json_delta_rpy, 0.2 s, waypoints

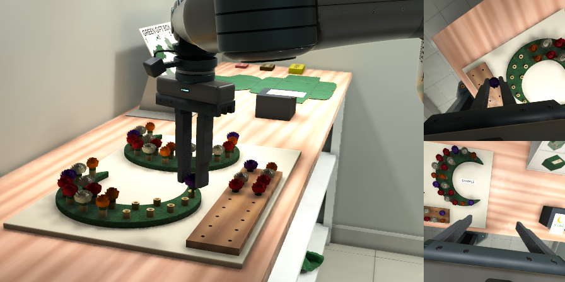R 516 -300 1103, 0 0 -100, 0 -100 0, 128. L 479 306 972, -1 0 -100, 94 -35 -1, 27. Base. Camera 178 1230 1317, 27 -92 -28, -96 -29 4

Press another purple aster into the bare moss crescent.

{"right": {"position": {"x": -0.1, "y": 0.0, "z": 0.2}}, "left": {"position": {"x": 61.5, "y": 8.0, "z": 0.4}, "rotation": {"roll": 0.1, "pitch": -0.5, "yaw": -7.0}, "grip": 0.00}, "base": {"forward": -0.1, "left": 0.0, "turn_left": 0.0}}
